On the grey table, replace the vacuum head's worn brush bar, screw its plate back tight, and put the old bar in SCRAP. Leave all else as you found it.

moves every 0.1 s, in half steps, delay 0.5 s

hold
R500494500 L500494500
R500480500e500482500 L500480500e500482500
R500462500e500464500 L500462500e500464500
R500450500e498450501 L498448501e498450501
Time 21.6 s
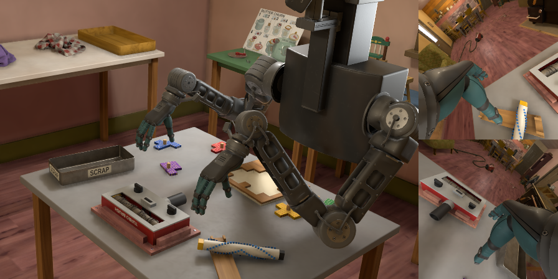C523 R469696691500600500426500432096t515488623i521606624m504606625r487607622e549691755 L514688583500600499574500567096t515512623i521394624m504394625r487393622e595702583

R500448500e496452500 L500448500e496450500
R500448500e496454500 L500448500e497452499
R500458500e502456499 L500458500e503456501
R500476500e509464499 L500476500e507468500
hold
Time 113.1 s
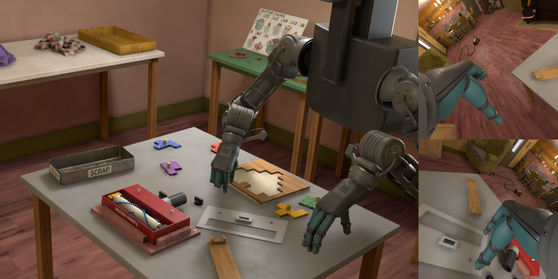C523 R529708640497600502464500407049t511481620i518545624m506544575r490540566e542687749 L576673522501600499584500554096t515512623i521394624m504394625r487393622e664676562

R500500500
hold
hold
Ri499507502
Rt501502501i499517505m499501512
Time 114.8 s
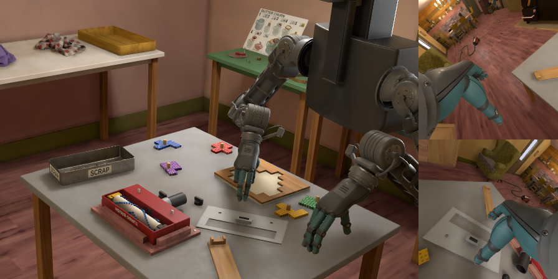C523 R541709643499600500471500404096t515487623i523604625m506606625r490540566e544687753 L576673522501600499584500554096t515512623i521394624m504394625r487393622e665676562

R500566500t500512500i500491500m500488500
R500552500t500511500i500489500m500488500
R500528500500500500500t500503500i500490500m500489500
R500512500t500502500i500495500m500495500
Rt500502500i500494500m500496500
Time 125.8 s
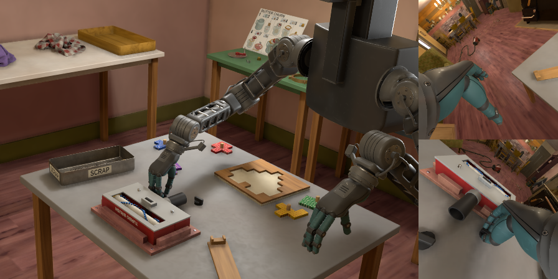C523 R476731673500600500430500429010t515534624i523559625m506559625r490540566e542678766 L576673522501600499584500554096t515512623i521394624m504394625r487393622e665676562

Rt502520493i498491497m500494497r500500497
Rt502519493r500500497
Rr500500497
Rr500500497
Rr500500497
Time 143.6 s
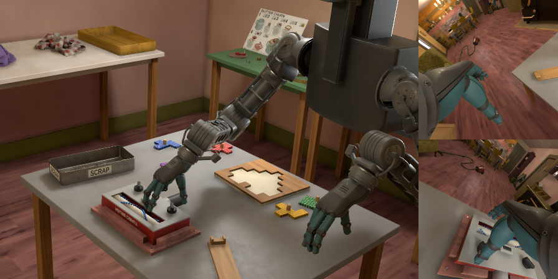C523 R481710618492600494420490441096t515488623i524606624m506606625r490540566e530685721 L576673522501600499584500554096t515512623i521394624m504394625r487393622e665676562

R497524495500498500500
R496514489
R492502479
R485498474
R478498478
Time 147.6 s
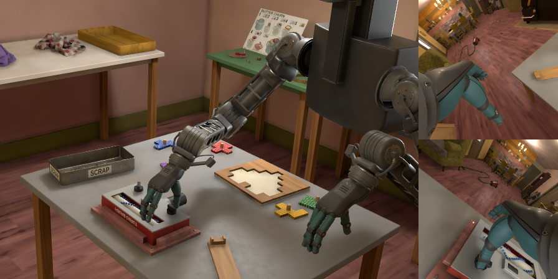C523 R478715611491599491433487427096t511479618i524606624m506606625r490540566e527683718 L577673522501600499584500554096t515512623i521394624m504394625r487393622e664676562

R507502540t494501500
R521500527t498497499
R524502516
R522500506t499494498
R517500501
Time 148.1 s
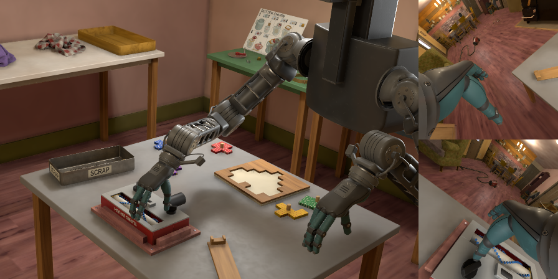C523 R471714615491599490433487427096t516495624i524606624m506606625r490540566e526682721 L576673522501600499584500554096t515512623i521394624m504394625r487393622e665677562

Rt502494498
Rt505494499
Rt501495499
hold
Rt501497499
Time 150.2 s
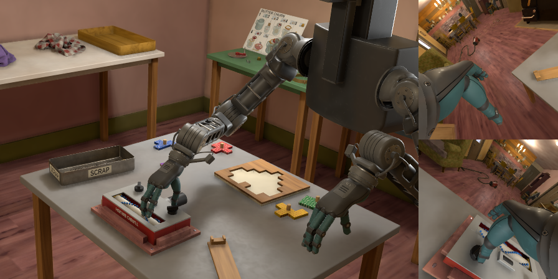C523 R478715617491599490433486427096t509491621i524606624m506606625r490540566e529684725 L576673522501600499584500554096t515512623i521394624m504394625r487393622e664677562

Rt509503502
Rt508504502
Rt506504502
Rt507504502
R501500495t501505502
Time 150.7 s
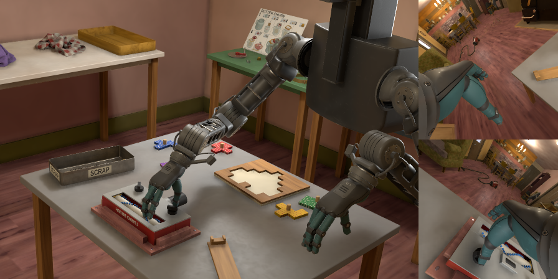C523 R479715615491599490433486427096t508488620i524606624m506606625r490540566e529684723 L576673522501600499584500554096t515512623i521394624m504394625r487393622e664676562

R500500488t502504502
R500500484
R498500485t504504502
R498500489t507504502
Rt503505502
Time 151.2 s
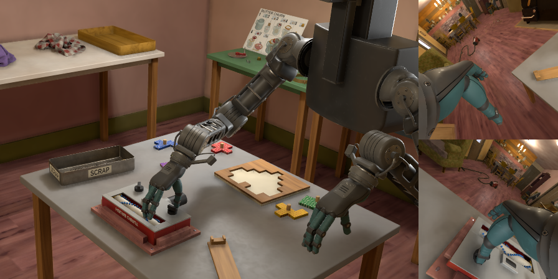C523 R480715615491599490433486427096t511488621i524606624m506606625r490540566e529684723 L576673522501600499584500554096t515512623i521394624m504394625r487393622e664676562

Rt503505502
Rt502505502
Rt505505502
R500498496t500505501
R495498491t500505501
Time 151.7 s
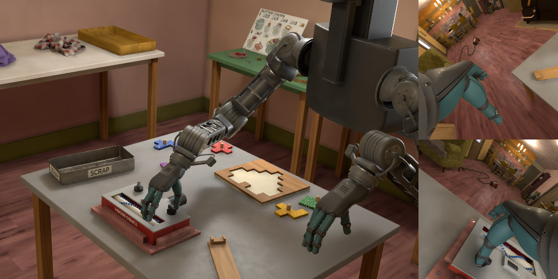C523 R479715613491599490433486427096t512487621i524606624m506606625r490540566e529684721 L576673522501600499584500554096t515512623i521394624m504394625r487393622e664677562

R491498485t501504501
R486496485501500502500
R487496487t500505502
Rt499505502
R493498497t499505502
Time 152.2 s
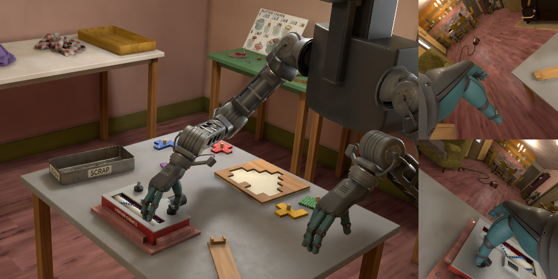C523 R479715613491599489433486427096t512488621i524606624m506606625r490540566e529684721 L577673522501600499584500554096t515512623i521394624m504394625r487393622e664677562

Rt503504501
Rt500505501
Rt497505501
Rt497503501
Rt497503501
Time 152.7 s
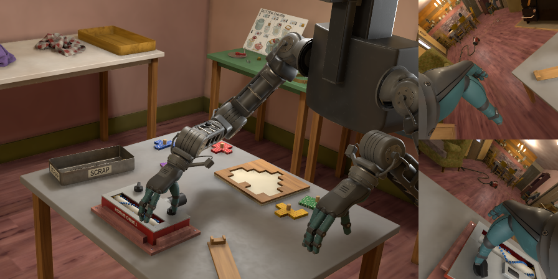C523 R477714610491599490433486427096t514487621i524606624m506606625r490540566e528683718 L577673522501600499584500554096t515512623i521394624m504394625r487393622e664676562

hold
R491500501t500503501
R487500501t498503500
R483500503t502503500
R486500504t497503500
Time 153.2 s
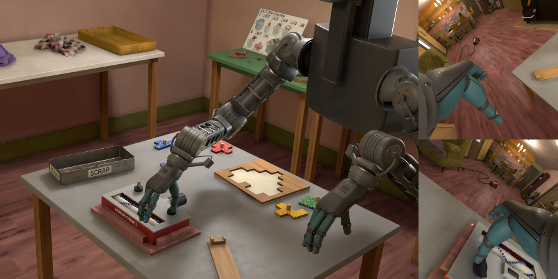C523 R477714610490599490433486427096t515489622i524606624m506606625r490540566e528683718 L577673522501600499584500554096t515512623i521394624m504394625r487393622e664676562

hold
R496500500t496503501
R497500499t496503501
hold
hold
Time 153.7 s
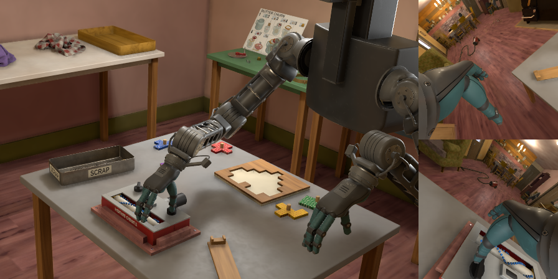C523 R475714611491599490433486427096t518489622i524606624m506606625r490540566e527683718 L577673522501600499584500554096t515512623i521394624m504394625r487393622e664677562

R495500503t496503500
R489500504t501502500
R486500508t496502500
R487500510e492492510
hold
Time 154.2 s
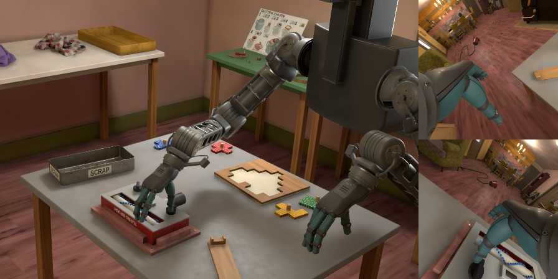C523 R474714611491599490433486427096t516490623i524606624m506606625r490540566e527683718 L577673522501600499584500554096t515512623i521394624m504394625r487393622e664676562

hold
R499502503
Rt497499499
Rt501498499
Rt497498499
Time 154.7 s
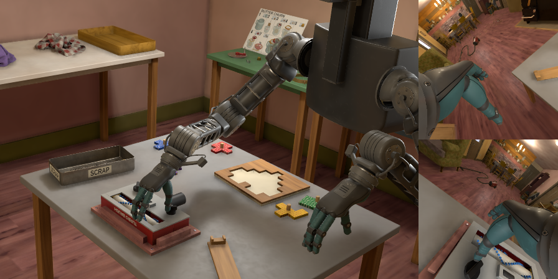C523 R472714612490599490433486427096t516492623i524606624m506606625r490540566e526682719 L576673522501600499584500554096t515512623i521394624m504394625r487393622e665676562

R499500505t498497499
R497502511
R496502516
R499502517
R501500513t500496499
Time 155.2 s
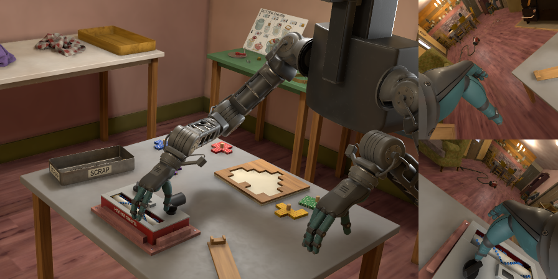C523 R472714612490599490433486427096t516493623i524606624m506606625r490540566e526682719 L576673522501600499584500554096t515512623i521394624m504394625r487393622e665676562

hold
Rt495495498
Rt494494498
hold
Rt494493497
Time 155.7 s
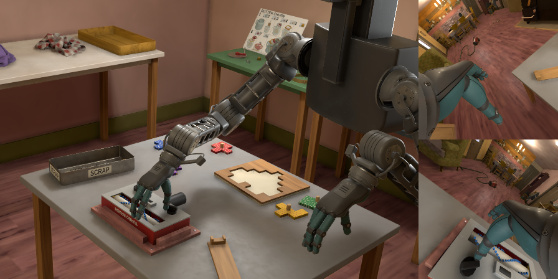C523 R472714615490599490433486427096t517494623i524606624m506606625r490540566e526682721 L576673522501600499584500554096t515512623i521394624m504394625r487393622e665676562

hold
R501502509t495492497
R503502512t497492497
R504502514t495492497
R505502513t494491496
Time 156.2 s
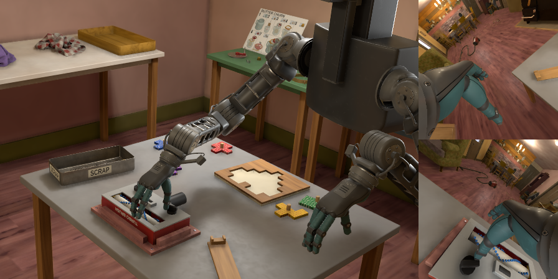C523 R472714615490599490433486427096t517494624i524606624m506606625r490540566e526682722 L576673522501600499584500554096t515512623i521394624m504394625r487393622e665676562

Rt494489496
hold
Rt494487495
Rt495486494
Rt494485494
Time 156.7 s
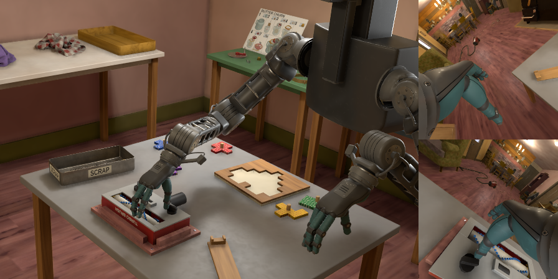C523 R472714616490599489433485427096t517495624i524606624m506606625r490540566e526682723 L576673522501600499584500554096t515512623i521394624m504394625r487393622e665676562

Rt494484494
R501500497t494483493
R496496486t493482493
R490480492t494483493
R487460513t496485493
R475464545
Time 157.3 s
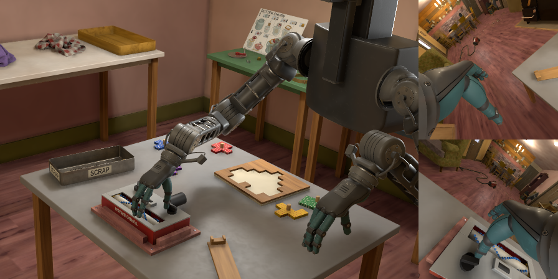C523 R472714616490599489433485427096t517495624i524606624m506606625r490540566e526682723 L576673522501600499584500554096t515512623i521394624m504394625r487393622e665676562

R462482574t501503503
R454500588t503510506
R450502592t501510505
R452506591t503505502
R454504588t502502501
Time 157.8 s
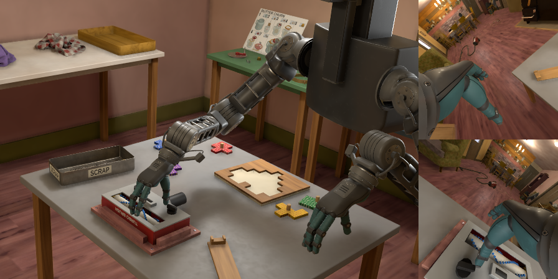C523 R470710616490599490433486427096t511478617i524606624m506606625r490540566e524680724 L576673522501600499584500554096t515512623i521394624m504394625r487393622e665676562

R465508570
R475514548
R487522524499500498500
R493526509
R493520492500500500500
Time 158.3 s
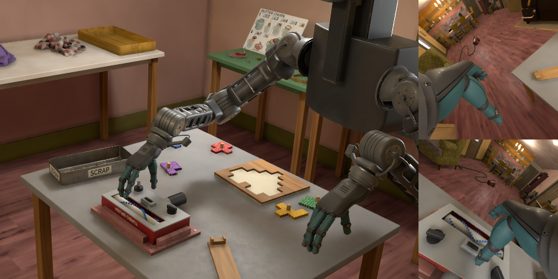C523 R458709638490599490433486427096t514487622i524606624m506606625r490540566e523676740 L576673522501600499584500554096t515512623i521394624m504394625r487393622e665676562

R489510478
R483500471
R478498471
R473500481
R467500492
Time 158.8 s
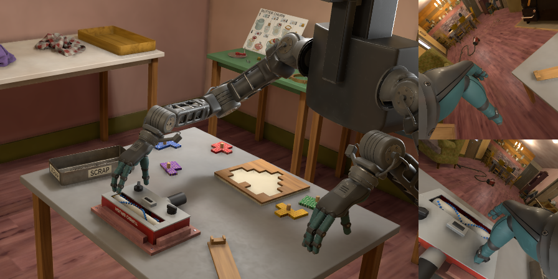C523 R453713646491599489433486427096t515488623i524606624m506606625r490540566e524675744 L576673522501600499584500554096t515512623i521394624m504394625r487393622e665676562

R464498505t499503501
R467500519t498504501
R478500534t496505501
R493502544
R511502542t493500500
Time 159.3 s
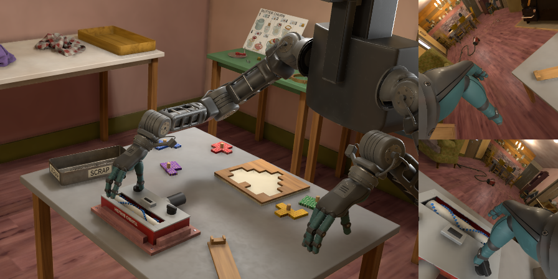C523 R448714641491599490433486427096t516485622i524606624m506606625r490540566e521675736 L577673522501600499584500554096t515512623i521394624m504394625r487393622e665676562

R527502533
R537504515t496495498
R540502502t498494498e510502524
R535502484t501493498
R528502472t504494498
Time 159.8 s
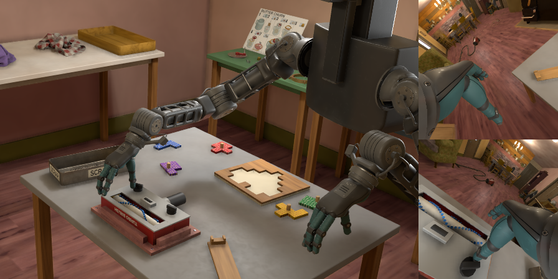C523 R443714646491599489433486427096t517492624i524606624m506606625r490540566e521674741 L576673522501600499584500554096t515512623i521394624m504394625r487393622e665676562

R514502461t506494498
R501500458t506496499
R483500464
R470498473t508503502
R463498489t508506503
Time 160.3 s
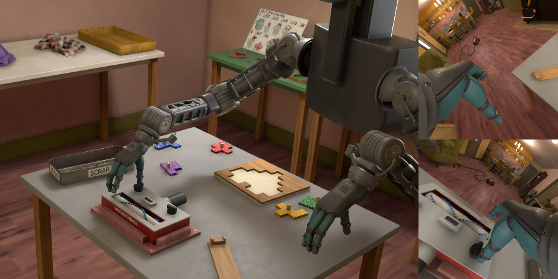C523 R451714648490599490433486427096t508490623i524606624m506606625r490540566e523675745 L576673522501600499584500554096t515512623i521394624m504394625r487393622e664677561

R461498505t504510504
R467498519t503512504
R474498531t497513505
R491500540t495510503
R507502543t491507502
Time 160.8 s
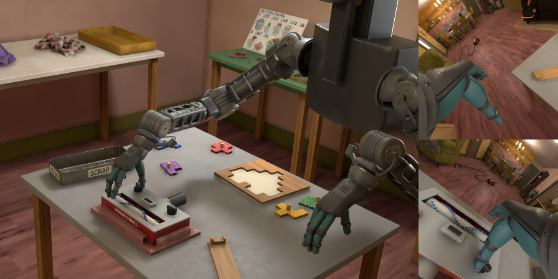C523 R448714641491599490433487427096t515479619i524606624m506606625r490540566e520675737 L577673522501600499584500554096t515512623i521394624m504394625r487393622e664677562

R522504533t489500500
R534504522t490495498
R540506504t491488497
R540508493t494482495
R531508477t495477495
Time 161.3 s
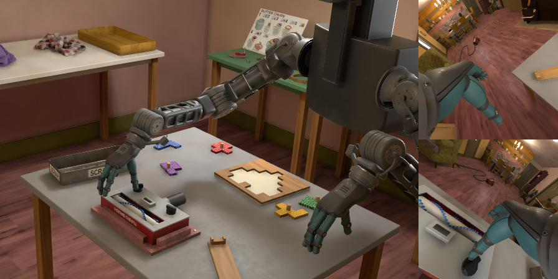C523 R444714646491599489433486427095t526496625i524606624m506606625r490540566e520673741 L577673522501600499584500554096t515512623i521394624m504394625r487393622e664677561

R522510466t500473494
R507510465t503472494
R493508469t506475494
R479506480t510479495
R470504492t511485496
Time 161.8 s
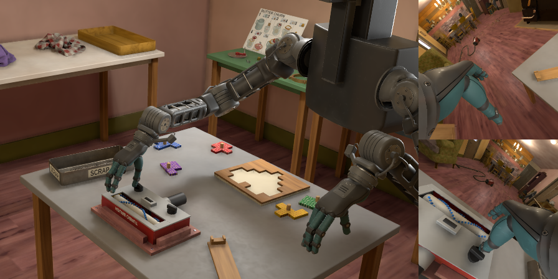C523 R450713647489599489433485427082t508509625i524606624m506606625r490540566e523675744 L576673522501600499584500554096t515512623i521394624m504394625r487393622e664677561

R468502509t510490498
R473500525t508496500
R484500535t504500501
R498502540t503503502
R515502537t501505501
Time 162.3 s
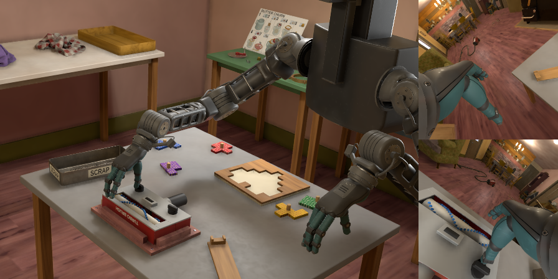C523 R447714641490599490434486426096t507487620i524606624m506606625r490540566e520675736 L576673522501600499584500554096t515512623i521394624m504394625r487393622e664677562

R527502530t501501499
R536504514t501497499
R540502497t502497499
R535502484t502495499
R525504476t502493498
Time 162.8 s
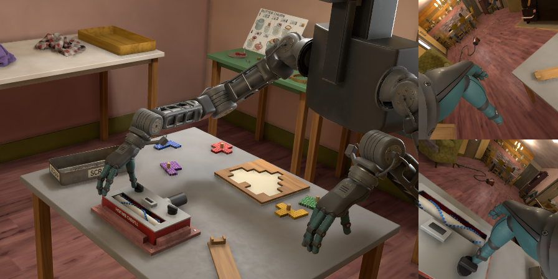C523 R443714647490599489433486427096t519489623i524606624m506606625r490540566e521674741 L576673522501600499584500554096t515512623i521394624m504394625r487393622e664677561

R515502470
R504500472t503496499
R500500481t504500500
R498500489
hold
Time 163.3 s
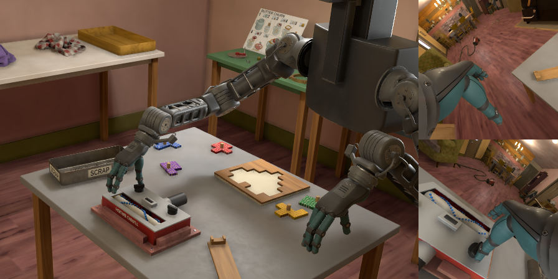C523 R451714649490599490433486427096t515489623i524606624m506606625r490540566e523675745 L576673522501600499584500554096t515512623i521394624m504394625r487393622e664677561

hold
hold
R496498489t503501501
R493496481
R490496480t502500500
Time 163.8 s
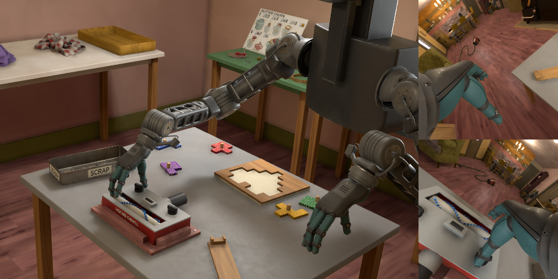C523 R452715644491599490433486427096t515482620i524606624m506606625r490540566e523676742 L576673522501600499584500554096t515512623i521394624m504394625r487393622e664677561

R492498486
R492500495t501501500
Rt500502501
hold
Rt499502501
